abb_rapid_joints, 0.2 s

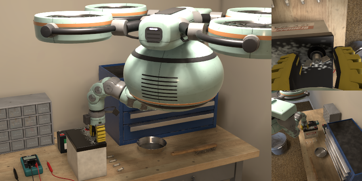R joints -82 9 -30 20 -57 -38 132, 115 355 1082, 0 0 -100, -66 -75 0, 48. Torso joints 853. Camera -1219 -326 1754, 89 34 -30, 35 -93 0
MoveAbsJ [-82.3,9.1,-30.4,20.3,-57.4,-37.6,131.6], vmax, fine, tool0;
g_MoveTo 48.5;
Set_torso [853.0];

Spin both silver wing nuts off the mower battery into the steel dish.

MoveAbsJ [-82.1,9.1,-30.3,20.2,-57.3,-37.6,159.8], vmax, fine, tool0;
g_MoveTo 21.6;
